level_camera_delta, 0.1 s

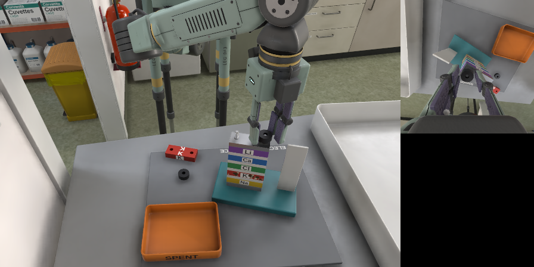R 117 370 412, 0 100 0, -95 0 -30, 34. Base. Camera 559, -1 67 74, 100 2 0

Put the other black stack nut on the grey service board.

R500500500500559499500 B500500500
